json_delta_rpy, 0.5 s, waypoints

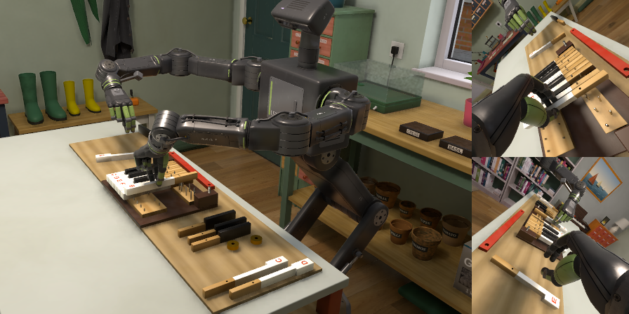R 497 -284 118, 1 30 -95, 11 95 30, 19, tips 15 30 124, 24 64 126, 7 63 125, -10 40 66, -22 39 60. L 551 38 81, -1 -3 -100, 4 100 -3, 7, tips 16 -35 124, 24 -57 125, 6 -57 125, -10 -43 56, -22 -42 51. Base. Camera 1068 1142 675, -53 -75 -40, -83 56 4

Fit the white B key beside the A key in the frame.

{"right": {"position": {"x": 0.0, "y": -0.2, "z": -0.1}, "thumb": {"thumb_x": -0.1, "thumb_y": 0.5, "thumb_z": 0.0}, "middle": {"middle_x": 0.0, "middle_y": -0.2, "middle_z": 0.2}, "ring": {"ring_x": 0.0, "ring_y": -0.1, "ring_z": 0.0}, "little": {"little_x": 0.7, "little_y": -0.5, "little_z": 0.1}}, "left": {"position": {"x": -0.6, "y": -0.3, "z": -4.9}, "grip": 0.00, "thumb": {"thumb_x": 1.0, "thumb_y": -12.1, "thumb_z": -4.0}, "index": {"index_x": -1.0, "index_y": 5.7, "index_z": -2.3}, "middle": {"middle_x": -0.2, "middle_y": 6.8, "middle_z": -3.0}, "ring": {"ring_x": -0.2, "ring_y": -0.2, "ring_z": -0.2}, "little": {"little_x": 0.5, "little_y": 0.0, "little_z": -0.1}}, "base": {"forward": 0.1, "left": 0.0, "turn_left": 0.0}}
